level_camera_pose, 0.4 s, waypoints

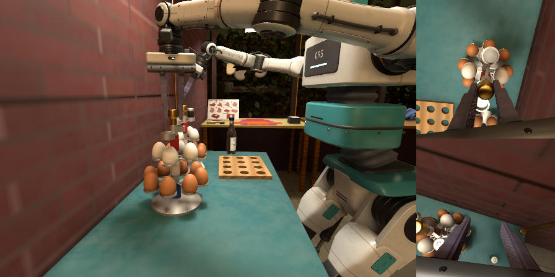R -124 26 1059, -50 87 -2, -4 0 100, 59. L -100 62 626, 0 100 0, -98 0 -19, 30. Base. Camera 339, 0 21 98, 100 1 0
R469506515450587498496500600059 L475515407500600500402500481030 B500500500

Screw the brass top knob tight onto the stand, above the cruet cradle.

R469507515 L475517407500600500416500554025
